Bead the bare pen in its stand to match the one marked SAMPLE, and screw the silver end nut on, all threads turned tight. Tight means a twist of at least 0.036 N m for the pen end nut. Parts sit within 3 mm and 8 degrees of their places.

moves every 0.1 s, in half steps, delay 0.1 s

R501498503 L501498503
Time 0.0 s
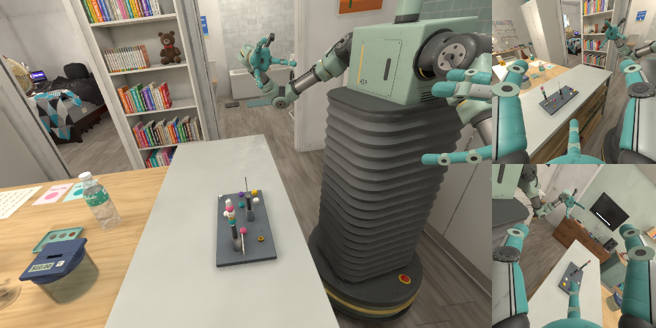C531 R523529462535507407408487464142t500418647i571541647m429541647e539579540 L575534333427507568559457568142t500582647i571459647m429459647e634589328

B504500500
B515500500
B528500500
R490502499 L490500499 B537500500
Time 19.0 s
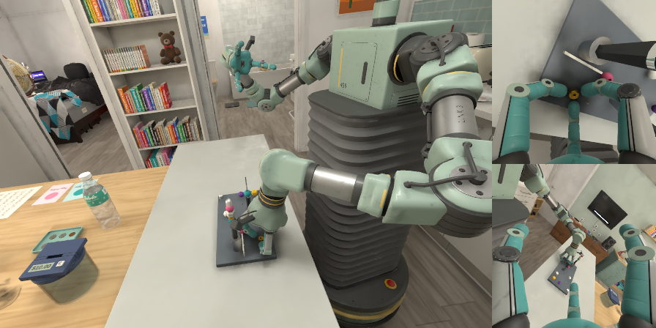C531 R504529457535507407408487464142t500418647i571541647m429541647e521579535 L500619350478597510412475541025t500520633i518490632m483490632e577561314

Lt500495500i496502501m504503500
hold
Lt500495500i496502500m504502500
Lt500496500i496503500m504502500
Lt500496500i496502500m504502500
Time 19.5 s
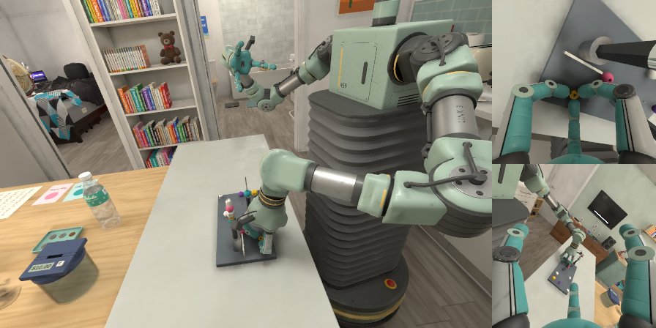C531 R504529457535507407408487464142t500418647i571541647m429541647e521579535 L500619350478597510412475541015t500515633i514492632m486492632e577561314

Lt500496500i496502500m504502500
Lt500498500i498501500m504502500
Lt500499498i497502498m503501498
Lt500497497i495503496m504502496
hold
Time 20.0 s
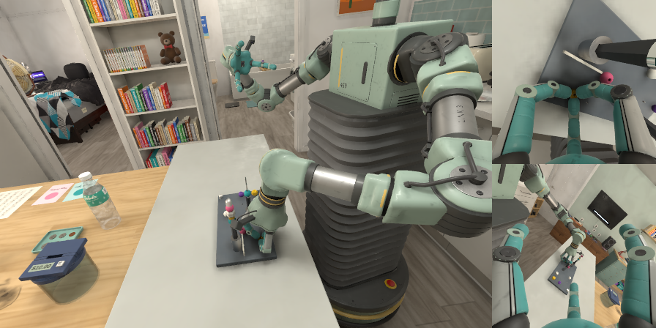C531 R504529457535507407408487464142t500418647i571541647m429541647e521579535 L500619351478597510412475541009t500512633i511494633m489494633e577561314

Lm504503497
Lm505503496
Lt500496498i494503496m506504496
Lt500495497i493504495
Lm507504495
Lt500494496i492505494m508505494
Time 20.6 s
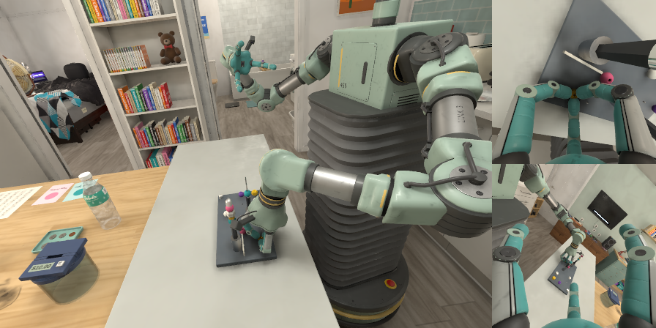C531 R504529457535507407408487464142t500418647i571541647m429541647e521579535 L500619351478597510412475541009t500513632i511494632m489494632e577561314

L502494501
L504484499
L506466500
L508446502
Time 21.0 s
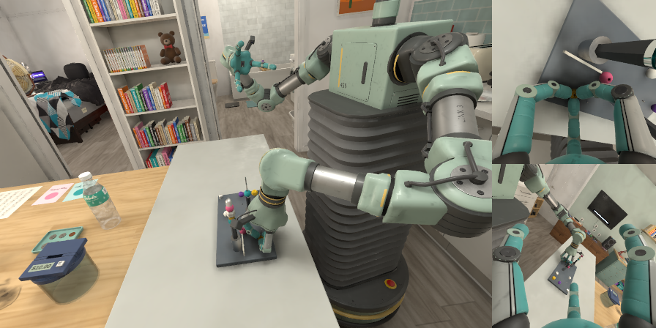C531 R504529457535507407408487464142t500418647i571541647m429541647e521579535 L500618350478597510412475541009t500513632i511494632m489494632e577561314

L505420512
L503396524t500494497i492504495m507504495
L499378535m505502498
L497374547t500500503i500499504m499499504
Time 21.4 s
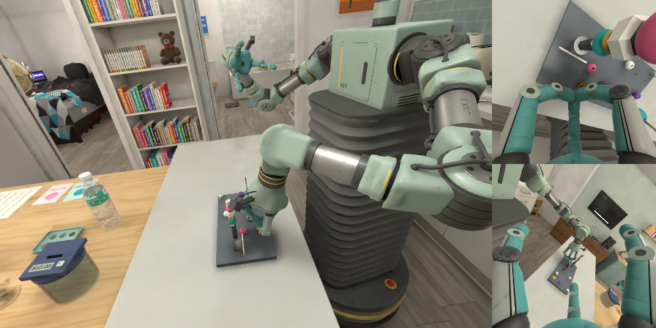C531 R504529457535507407408487464142t500418647i571541647m429541647e521579535 L501604353477597510412475541000t500508630i506497629m494497629e576555312

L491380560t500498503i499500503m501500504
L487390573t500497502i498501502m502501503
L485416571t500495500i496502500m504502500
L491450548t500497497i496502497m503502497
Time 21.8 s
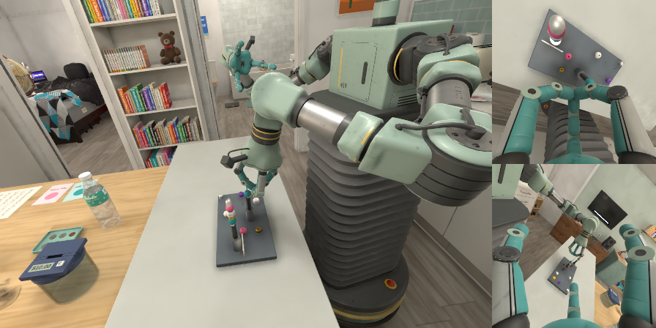C531 R504529457535507407408487464142t500418647i571541647m429541647e521579535 L499584363477597510412475541000t500508634i507496634m493496634e567545314

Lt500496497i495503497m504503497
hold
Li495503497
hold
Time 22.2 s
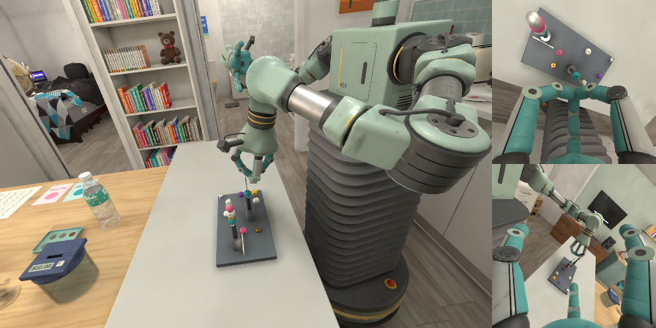C531 R504529457535507407408487464142t500418647i571541647m429541647e521579535 L498580367478597510412476541000t500507634i507496634m494496634e562541317

L508498496500498500500t500499498i498501498m501501498
L513502492503492499500t500507499i505497499m494497499
L518508483506472494500t500512499i510494499m490494499
L519516475512452489500t500512500i510494500m490494500
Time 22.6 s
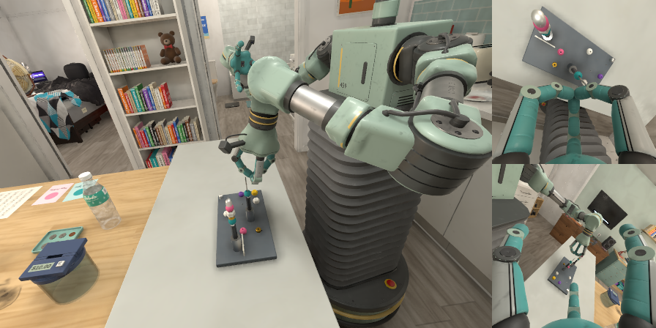C531 R504529457535507407408487464142t500418647i571541647m429541647e521579535 L499580366478597510411476539005t500511633i509495633m491495632e563542316

L519520468515436486500t500507500
L517524466516428484500
L515524467516426484500
L512526468516426484500
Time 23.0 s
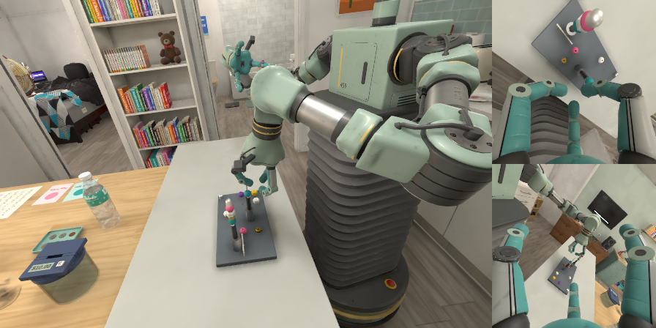C531 R504529457535507407408487464142t500418647i571541647m429541647e521579535 L502584361482598511402482501024t500520633i517490633m483490633e567545315

L510528470513428485500
L509530471511428485500
L506532475512428483500
L505536478512426483500
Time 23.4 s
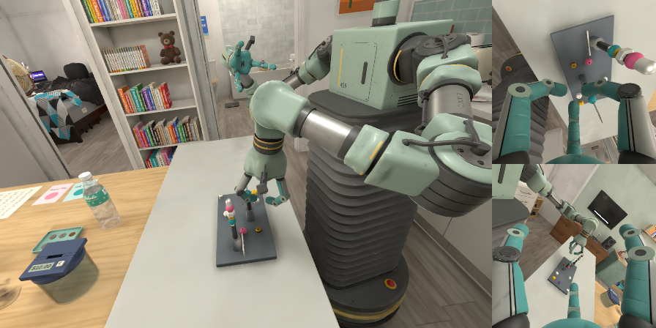C531 R504529457535507407408487464142t500418647i571541647m429541647e521579535 L503590356486598512410493458024t500521633i517490633m483490633e570550314

L499538485510426482500e495540515
L497540491507426483500
L494540498508428482500
L492540504507428483500e486524518
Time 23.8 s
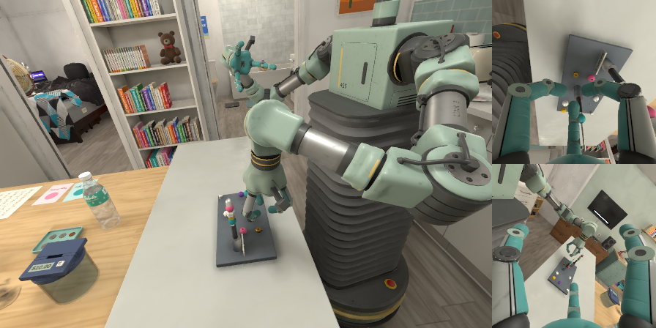C531 R504529457535507407408487464142t500418647i571541647m429541647e520579535 L503597353491599513437505423024t500521633i517490633m483490633e570556316

L491540508508428482500e482516517
L490538511506426483500e479512518
L491538516504426480500e477512520
L490536518504428482500e476512522
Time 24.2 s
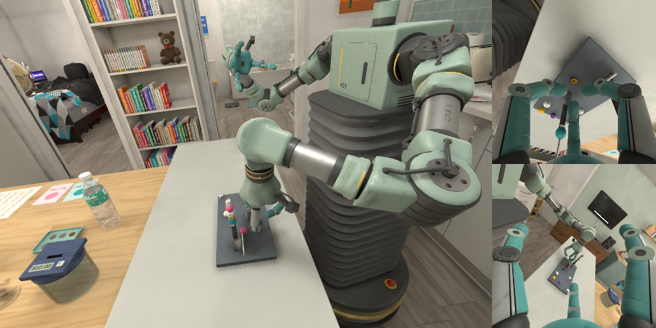C531 R504529457535507407408487464142t500418647i571541647m429541647e521579535 L501604354496599515476513404024t500521633i517490633m483490633e568560318

L490538518502448488500
L492538518502470494500
L496528513501490498500
L499514508
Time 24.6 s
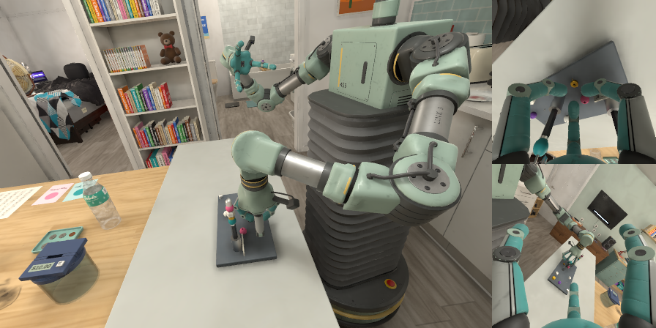C531 R504529457535507407408487464142t500418647i571541647m429541647e521579535 L499611357499599515506515401024t500521633i517490633m483490633e565562322

hold
hold
hold
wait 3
L500508500
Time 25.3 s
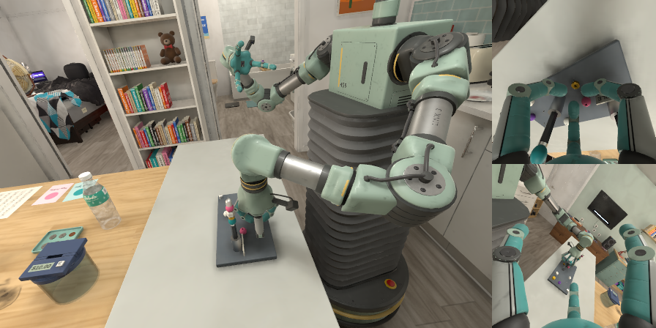C531 R504529457535507407408487464142t500418647i571541647m429541647e521579535 L499612358499599515506515401024t500521633i517490633m483490633e565564323

L499520502
L499528502
L501528503
L501522503
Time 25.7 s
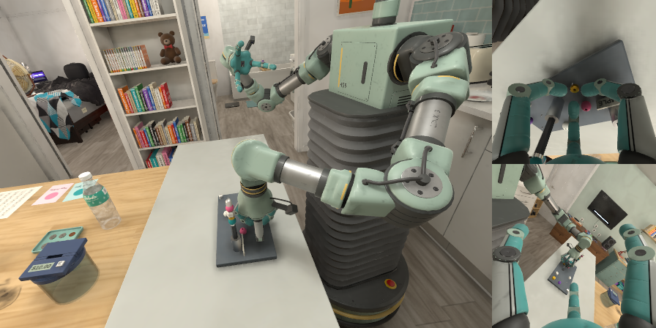C531 R504529457535507407408487464142t500418647i571541647m429541647e521579535 L499616358499599515506516401024t500521633i517490633m483490633e565565323

L501516503
hold
hold
hold
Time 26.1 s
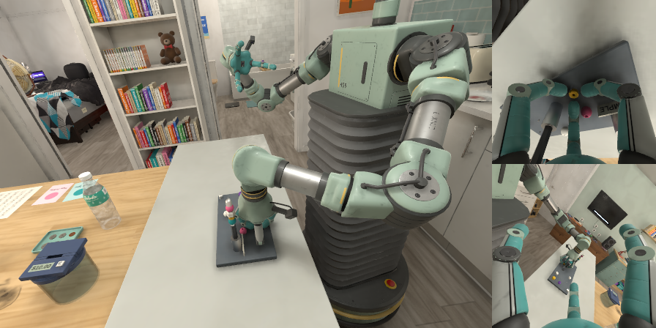C531 R504529457535507407408487464142t500418647i571541647m429541647e521579535 L499619358499599515506515401024t500520632i517490633m483490633e565567324

Lt500495500i495503499m504503500
hold
Li495503500m504503500
Lt500496500i496502500m505503500
Li496502500m505502500
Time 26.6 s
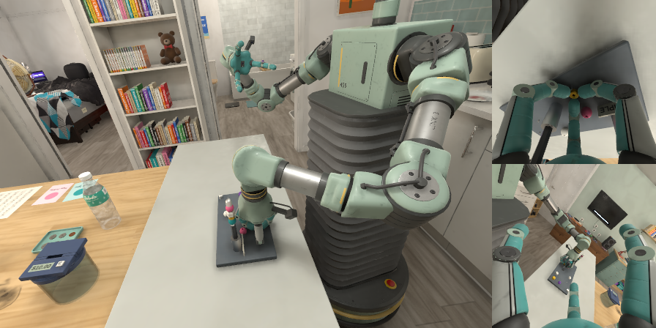C531 R504529457535507407408487464142t500418647i571541647m429541647e521579535 L499619358499599515506515401014t500515632i513493633m487493633e565567324

Lt500496501i495503500m505502500
Lt500500499i498501498m502501498
Lt500498497i495503495m505503495
Lt500496496i493504494m507504494
Lt500497498i497502498m503503497
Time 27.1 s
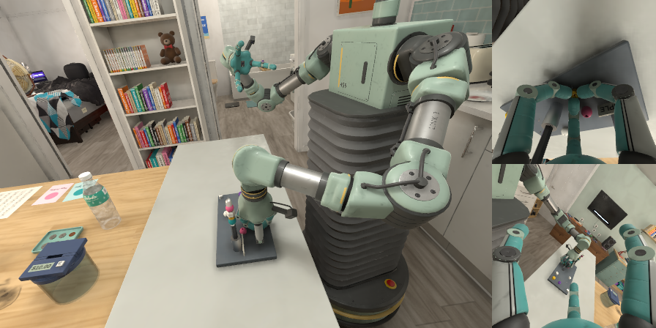C531 R504529457535507407408487464142t500418647i571541647m429541647e521579535 L499619358499599515506515401009t500514632i510494632m489494632e565567324

Lm504503497
Lt500496497i496503497
Lt500495497i495504497m505504496
hold
Lt500494496i494504496m507505495
Li493505495
L503494499
L503486499
L503468499
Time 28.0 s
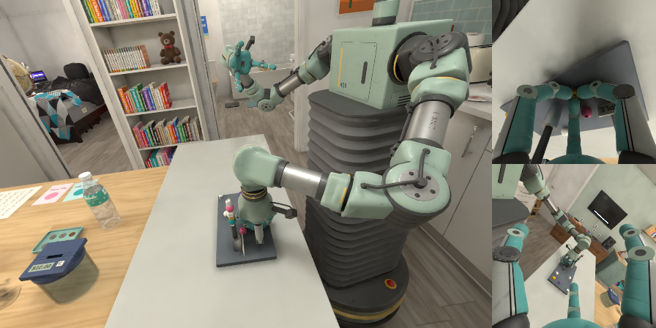C531 R504529457535507407408487464142t500418647i571541647m429541647e521579535 L499619358499599515506515401009t500514632i510494632m489494632e565567324

L504448501
L503422503
L502396507
L498378512
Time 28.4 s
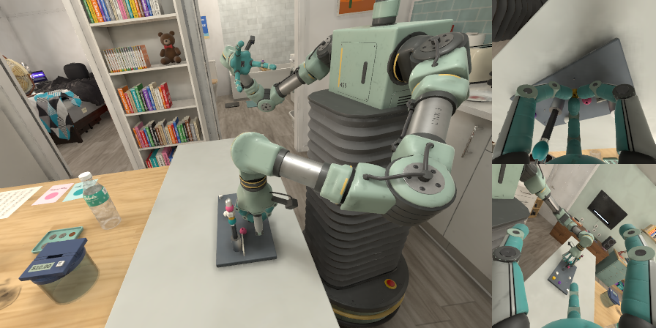C531 R504529457535507407408487464142t500418647i571541647m429541647e521579535 L499609359498599515506515401009t500514632i510494632m490494632e564563322

L490370518
L483376528
L474384540e446416518
L474410548t500493495i494505495m507506494e448430525
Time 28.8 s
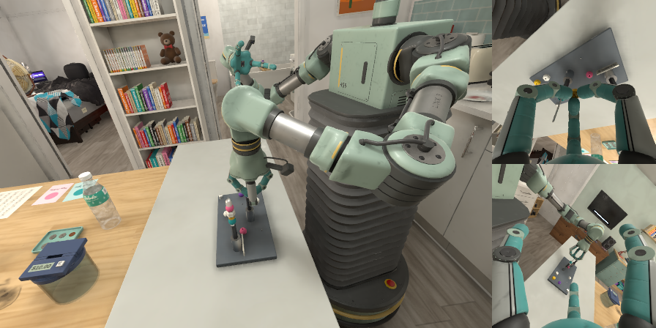C531 R504529457535507407408487464142t500418647i571541647m429541647e521579535 L497588362498599515506515401009t500514632i510494632m490494632e559551321

L478440550e452456531
L485468539
L494486523
hold
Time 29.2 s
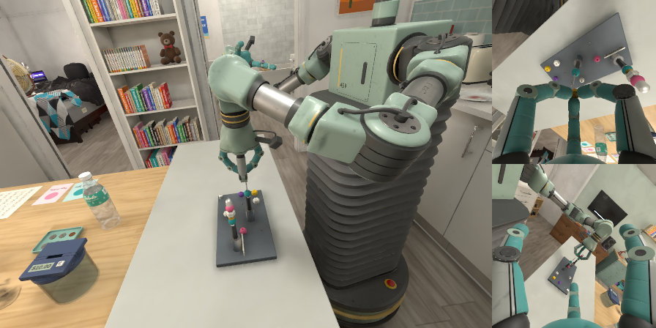C531 R504529457535507407408487464142t500418647i571541647m429541647e521579535 L493578370499599515506515401009t500514632i510494632m490494632e551542325

hold
Lm506507495
hold
hold
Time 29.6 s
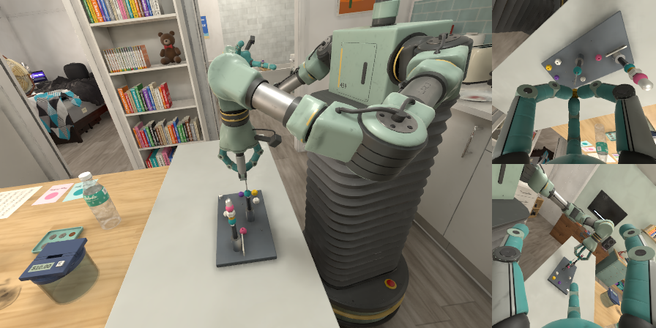C531 R504529457535507407408487464142t500418647i571541647m429541647e520579535 L493578370499599515506515401009t500514632i510494632m490494632e551541326

hold
hold
hold
L506504500
L511510499
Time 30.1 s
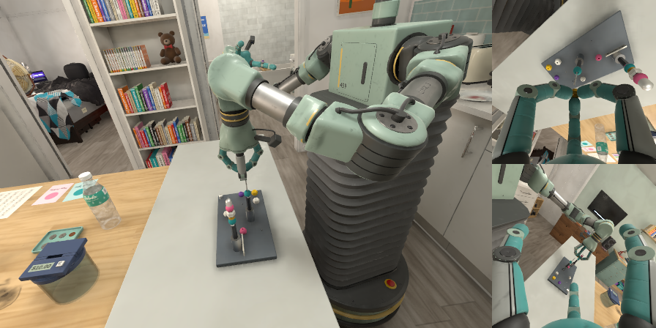C531 R504529457535507407408487464142t500418647i571541647m429541647e521579535 L493578370499599515506515401009t500514632i510495632m489495632e551542326

L511514499
L508514501
L504510499
L504508501
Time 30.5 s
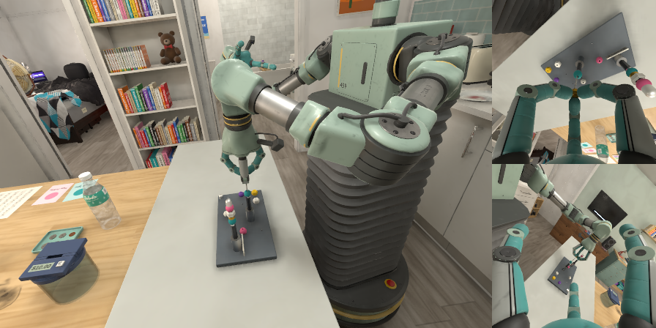C531 R504529457535507407408487464142t500418647i571541647m429541647e521579535 L494581370499599515506515401009t500514632i510495632m489495632e552543326

L502506501
L502506501t500492494i495505496m506506495
L502504501
hold
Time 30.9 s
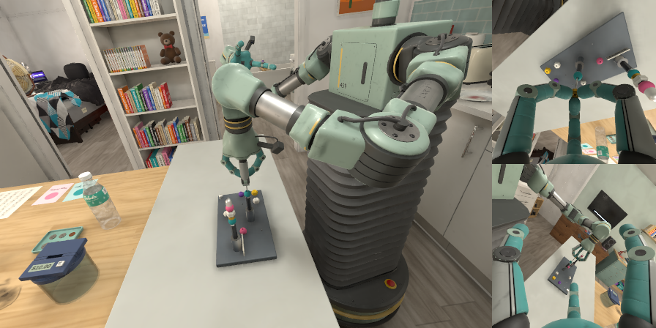C531 R504529457535507407408487464142t500418647i571541647m429541647e520579535 L494582370499599515506515401009t500514632i510495632m489495632e552544326

hold
hold
L502518501
L502538501
L503552499
